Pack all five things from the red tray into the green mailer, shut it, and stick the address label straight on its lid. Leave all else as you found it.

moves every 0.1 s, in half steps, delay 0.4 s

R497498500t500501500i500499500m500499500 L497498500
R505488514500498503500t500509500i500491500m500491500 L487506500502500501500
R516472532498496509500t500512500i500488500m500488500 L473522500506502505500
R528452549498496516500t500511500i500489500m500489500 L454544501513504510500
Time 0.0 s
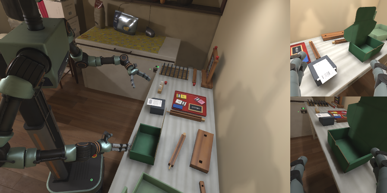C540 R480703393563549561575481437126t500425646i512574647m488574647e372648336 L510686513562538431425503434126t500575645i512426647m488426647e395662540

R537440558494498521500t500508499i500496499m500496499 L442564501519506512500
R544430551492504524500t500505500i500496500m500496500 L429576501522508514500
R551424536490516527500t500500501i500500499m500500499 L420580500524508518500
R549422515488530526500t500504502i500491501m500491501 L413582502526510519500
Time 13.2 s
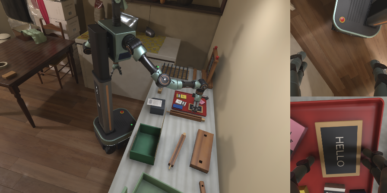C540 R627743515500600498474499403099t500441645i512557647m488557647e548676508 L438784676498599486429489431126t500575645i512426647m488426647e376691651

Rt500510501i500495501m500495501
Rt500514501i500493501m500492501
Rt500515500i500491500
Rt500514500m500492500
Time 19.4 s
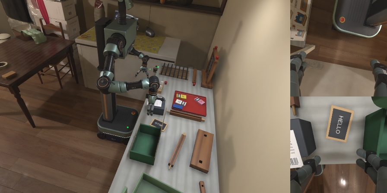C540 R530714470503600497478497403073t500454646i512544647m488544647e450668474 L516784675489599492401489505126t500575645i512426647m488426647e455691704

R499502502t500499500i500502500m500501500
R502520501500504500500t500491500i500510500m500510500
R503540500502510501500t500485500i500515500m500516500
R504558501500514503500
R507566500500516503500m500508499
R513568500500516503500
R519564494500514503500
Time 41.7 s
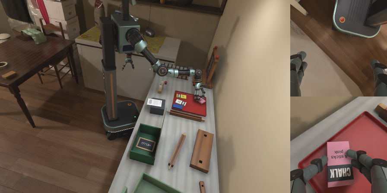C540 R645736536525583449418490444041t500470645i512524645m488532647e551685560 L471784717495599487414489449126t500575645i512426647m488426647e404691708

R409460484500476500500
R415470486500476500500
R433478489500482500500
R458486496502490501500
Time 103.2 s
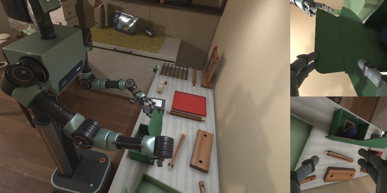C540 R530680365505588547490453588080t500451646i512548647m488548647e453643359 L525683435558523422487597519085t500549645i512449646m488446646e413678497

L503528512539528492500m500515499
L507522510537530488500
L510520510535530487500i500501500m500507500
L514524508530526483500i500499500m500503500
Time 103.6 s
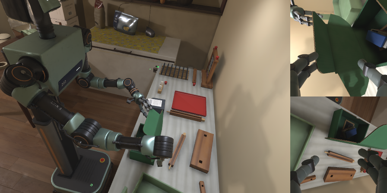C540 R530680365505588547490453588080t500451646i512548647m488548647e453643359 L519689438552533421491594533079t500549645i512452647m488454646e412678501

L518532506526524479500i500497499m500501500
L520536500518520479500i500495499m500499500
L520534497513516480500i500495499m500498500
L511522498508508486500i500496500m500497501
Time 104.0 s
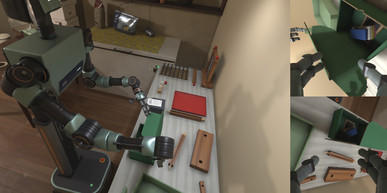C540 R531680365505588547490453588080t500451646i512548647m488548647e453643359 L521695440540549422508582556072t500549645i512458647m488462646e421678504

Lm500496501
Lm500495501
Lm500495500
Lm500496500
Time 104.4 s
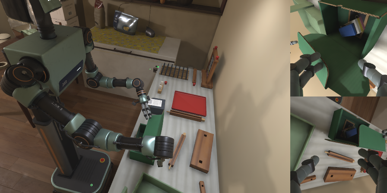C540 R531680365505588547490453588080t500451646i512548647m488548647e453643359 L525702440536554424530570564075t500549645i512454646m488460646e426678502

hold
L498498499500500500500m500499500
L498498499
R499500512t500499500i500502500m500502500 Lt500502500i500498500m500498500
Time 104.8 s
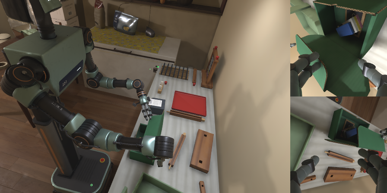C540 R531680365505588547490453588080t500451646i512548647m488548647e453643359 L525703440537554425532569565079t500549645i512452647m488454647e426678502

R502502534
R505506559500500503500i500501500
R508508576501500506500
R507518570501502506500
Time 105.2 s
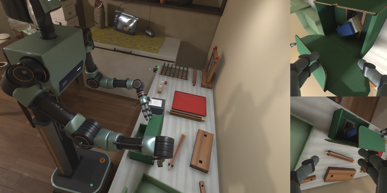C540 R531680365505588547490453588080t500451646i512548647m488548647e453643359 L525703440537554424532569565080t500549645i512452647m488451647e426678502

R504538548 Lm500501501
R502550524502500501500 L498488499m500502501
R498548509 L500464500m500503500
R497530500 L503440502m500504500
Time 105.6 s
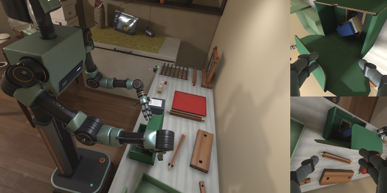C540 R532681375503588548491453588082t500450646i512549647m488549647e454644366 L525703440537554424532569565084t500551645i512451647m488449646e426678502

R496514499 L504420505502502501500
Rm500499499 L515418504508510506500
Rm500497500 L537430498519522514500m500499500
Ri500496501 L556446495530532520500m500499500
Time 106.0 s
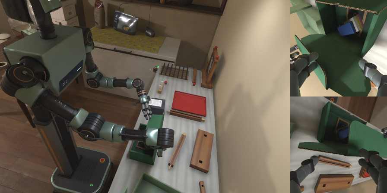C540 R533690382502588548492452587082t500450646i512549647m488549647e454645370 L525700440537554424532569565084t500551645i512451647m488448647e427678502

Ri500495501m500498500 L562466491535538524500
L558476489535538524500
Ri500494501m500497500 L550480490532534521500
L544482491530532520500
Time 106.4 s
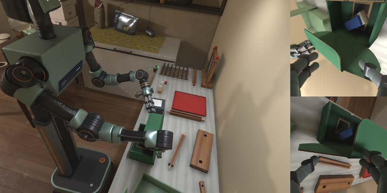C540 R533691382502587549492451587084t500450646i512552646m488551647e454645370 L529684441528561426534566567083t500551645i512450647m488451647e439675502

Ri500493501 L536496492525526516500
Ri500493501 L529510492520522513500
Ri500492501m500497500 L526520492519518512500
Rm500496500 L516532492512512507500
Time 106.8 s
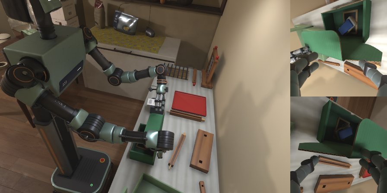C540 R533691382502587550492451587085t500450646i512553646m488551646e454645370 L541679439499579439542556572083t500551645i512450647m488451647e468659490

Ri500491501 L501550496505506504500
L494556498
L497542500501498498500
R492506501496512499500i500490501 L493526502501486498500
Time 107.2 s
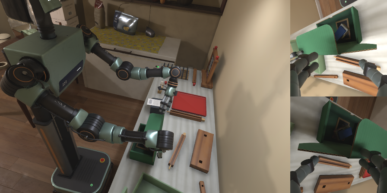C540 R533691382502587550492451587084t500450646i512552646m488550646e454645370 L548681438480587455549549572083t500551645i512450647m488451647e482641482

R485506504496528499500 L486510502500472497500
R478508506496542499500 L478506503500460497500
R477508508496548499500 L474504501500454497500i500503501
R478508509498550499500 L474504501498450499500i500504501
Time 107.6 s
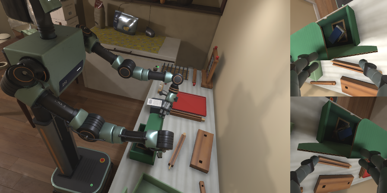C540 R533691382502587550492451587083t500450646i512551646m488549646e454645370 L548691437477587457550548572083t500551645i512450647m488451647e484638481

R479510512503550500500m500498501 L476506499496448502500
R479512514507550498500i500494501m500501501 L474508498490450503500i500505501
R480516517512548497500i500495501m500502500 L471512496485454504500t500498501i500506501
R477520520518546493500 L470516493479456502500
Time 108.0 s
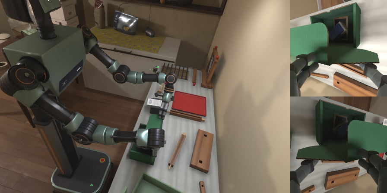C540 R530691383515587547513451586082t500450646i512548647m488549646e445656372 L545692437490587453532548582085t500551645i512448646m488451647e474652483

R479524522520542487500t500499500i500495501 L472518491473458500500i500503500
R482526524523538482500i500495501m500501500 L473522490467460497500t500495500i500504500m500503500
R485526524528534479500i500495501 L474524488464466495500t500494500i500504500m500505500
R483526520529518482500 L476522492464482498500
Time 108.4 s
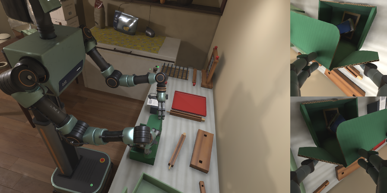C540 R527692386533583544539445574081t500450646i512548647m488548647e433666376 L540692437507584446503554584085t500552645i512448647m488451647e461663486

R479526514529494484500i500496501 L474524498466506502500
R478526509526472489500 L478524503470528503500t500501500i500502501m500501500
R479524504522462491500t500501500 L481522506476538502500t500501500i500503501m500501500
R480522503518456493500 L481520508480544503500
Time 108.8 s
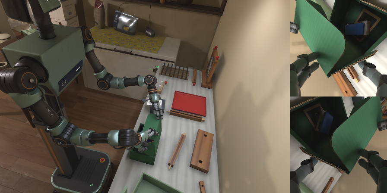C540 R523695390556569546548428550083t500449646i512548647m488549647e416674379 L536695435525569432484572568080t500548646i512450646m488452647e445672491

R479522502513454492500i500496500 L480520510483548502500t500501500i500503500m500499500
R474518501507460500500i500495500 L478516513492540504500
R468514499499474514500 L472512517506524512500i500503500
R463506499492490527500i500493500 L467506517520508520500
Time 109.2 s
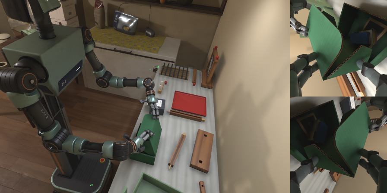C540 R519699392553553566534415541083t500449646i512549647m488549647e411675371 L531699435514553417491585553077t500547646i512450646m488455647e445673500

R460500500485506536500 L467502517531494526500
R463498499481516541500 L468498516536486525500t500503500i500501500m500496500
R467498500480518543500 L471496516538482526500i500501500m500496500
R470500500481518541500 L474498515536482525500
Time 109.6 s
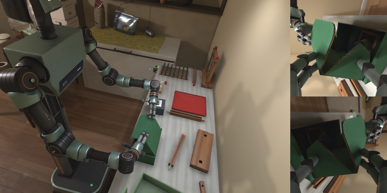C540 R514703393533549581524413543084t500449645i512551647m488549647e417672366 L526703438488549414501587549079t500548646i512449646m488454647e454669501

R473500500482516537500 L476498515535484524500m500498500
R478500499486512529500m500498500 L480498510527488518500
R490500497 L492498504513494510500
Ri500497499m500497500 Lm500501500
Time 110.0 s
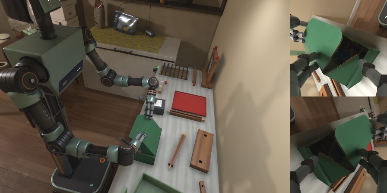C540 R506703392523566571550429550083t500450645i512548647m488550647e416673369 L520703441484566427481571568082t500550646i512450646m488451647e451670499

R500502497499500502500 Lm500502500
Rm500497500 L498500499
R498500499
Ri500498500m500496500
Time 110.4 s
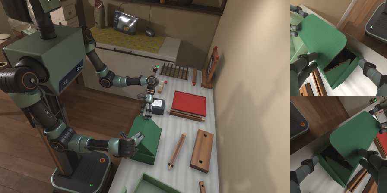C540 R502703392515576563567445550083t500450645i512548647m488551647e417673372 L516703444481576438467554577084t500551646i512450646m488448647e450671496

hold
Ri500499501 Li500501501
R505494496502506504500t500498500i500501501m500498500 Lt500502500i500499501m500499500
R519478492508518513500
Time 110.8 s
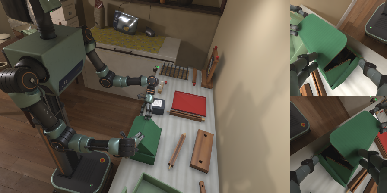C540 R502703392514576563567446550083t500450645i512548646m488551647e417673372 L516703444481576438467554577084t500551646i512450646m488449647e450671496

R534462485513530522500i500502501m500500501 Li500499500
R544448481517540530500i500502500m500502500 Li500499500
R549446482517544533500
R554448485518548536500
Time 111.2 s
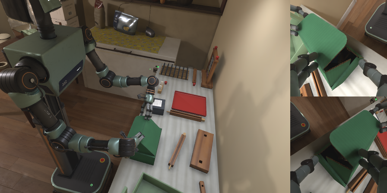C540 R502703392514576563569447549082t500449646i512548646m488549646e417673372 L516703444481576438467554577084t500551646i512450647m488450647e450671496

R558458493519546537500
R566466502519546537500 Li500501500
R573480513519544537500
R578498526521542538500
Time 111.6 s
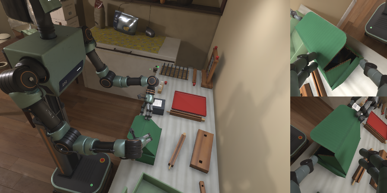C540 R511694388516572567588459523085t500448646i512550647m488550647e426668367 L516704444481576438467554577087t500552646i512448647m488449647e450671496

R569516535521542538500
R553532540521544538500
R531544536519544537500
R515552536519546537500
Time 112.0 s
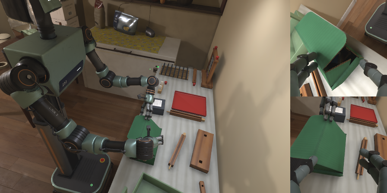C540 R526687388520567571598485487086t500448646i512550647m488551647e438661366 L516704444481576438467554577087t500552646i512448647m488449647e450671496

R502556537519544537500 L496490502497498500500i500502500
R497562538522544537500 L499472504493492502500i500502499
R495562536521544536500 L503452510488486506500
R495562534519540534500 L505438514482478511500i500499500m500501500
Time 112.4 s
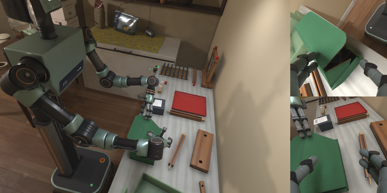C540 R538693396524562575589517458086t500448646i512551647m488551647e446655370 L516704444481576438467554577087t500552646i512448647m488449647e450671496

R492558527517534530500 L503434512476472515500i500499500
R493546512513522522500 L505440506471468516500
R492536507509512514500 L504446501467464517500
R496516499 L503456492467464517500
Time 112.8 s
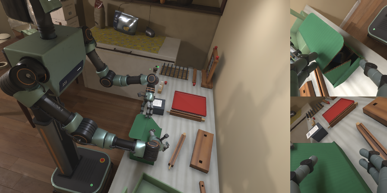C540 R539706403531558575564546438086t500448646i512551647m488551647e443658374 L517698444483573434462557573086t500552646i512450646m488448647e450671499

Rt500501500 L500468480468466516500
L493476460472470514500
L485486441480478510500
Rt500502500 L480494430491488506500
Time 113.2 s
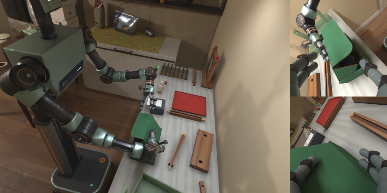C540 R538716407534556576543562434086t500447645i512551647m488551647e443658375 L518686446493557418440563549086t500552646i512449646m488449647e447671510

L481502433
L482504441
L483510460
R493498502500500500500t500502500 L482526484
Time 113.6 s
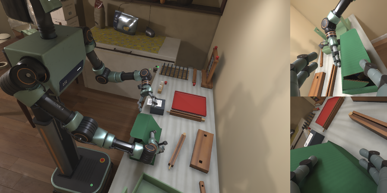C540 R538717407534556576542563434087t500447645i512551647m488551647e443658375 L518680438506540408426563523086t500552646i512449646m488449647e438674509

R490498503502500501500 L483540500
R489498504502500501500t500502501 L492544504
R492496501 L503538500
R494496501500500500500 L510538497
